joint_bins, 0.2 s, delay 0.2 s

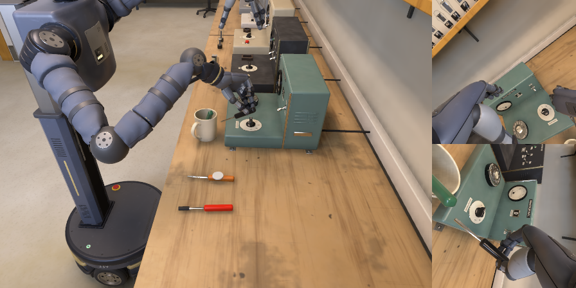R joints 51 38 -41 108 37 -74 -31, 633 -195 177, 59 -39 -71, 48 87 -7, 10, tips 16 35 124, 23 61 125, 6 60 125, -10 41 57, -22 42 51. L joints 119 7 -92 71 -96 84 -115, 603 -39 380, 0 0 -100, -100 0 0, 96, tips 15 12 123, 21 -106 124, 4 -106 125, -13 -107 122, -28 -104 102. Torso joints 711. Camera 606 -1004 655, -7 79 -60, 100 8 -1

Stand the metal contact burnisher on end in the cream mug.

127 119 112 150 84 107 142 0 128 128 128 128 128 128 128 128 128 128 128 128 128 128 128 128 128 128 128 128 128 128 255 128 128 128 128 128 128 128 128 128 128 128 128 128 128 128 128
